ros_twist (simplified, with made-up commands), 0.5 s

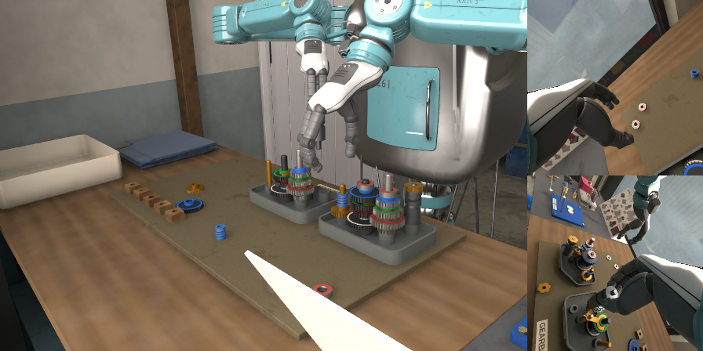R 397 -11 1029, 1 0 -100, 73 69 1, 21, tips 15 27 125, 24 63 125, 6 63 126. L 568 191 1013, 0 0 -100, -100 1 0, 63, tips 15 -8 124, 24 -85 125, 7 -85 125. Base. Camera 1048 652 1227, -57 -75 -34, -78 62 -6

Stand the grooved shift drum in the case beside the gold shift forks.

right_twist: {linear: {x: -0.011, y: 0.007, z: -0.154}, angular: {x: 0.00, y: 0.00, z: -0.02}}
right_gripper: {position: 0.007}
right_thumb: {thumb_x: 0.000, thumb_y: 0.000, thumb_z: 0.000}
right_index: {index_x: 0.000, index_y: 0.000, index_z: 0.000}
right_middle: {middle_x: 0.000, middle_y: 0.000, middle_z: 0.000}
left_twist: {linear: {x: 0.000, y: 0.000, z: 0.000}, angular: {x: 0.00, y: 0.00, z: 0.00}}
left_gripper: {position: 0.063}
left_thumb: {thumb_x: 0.000, thumb_y: 0.000, thumb_z: 0.000}
left_index: {index_x: 0.000, index_y: 0.000, index_z: 0.000}
left_middle: {middle_x: 0.000, middle_y: 0.000, middle_z: 0.000}
cmd_vel: {linear: {x: 0.000, y: 0.000}, angular: {z: 0.000}}
